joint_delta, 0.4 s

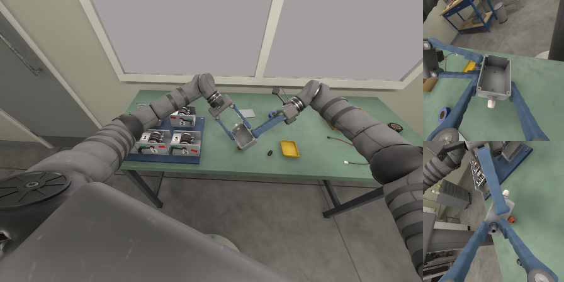R joints 77 12 -81 47 -87 116 93, 549 23 115, -56 60 -57, 77 11 -63, 28. L joints 55 36 -51 82 -102 98 -147, 553 91 93, -18 -76 -62, -56 60 -58, 69. Camera 90 30 571, 58 25 -77, 39 -92 0

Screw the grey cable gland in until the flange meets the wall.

R501499499499499501497482 L500500500500500500500490
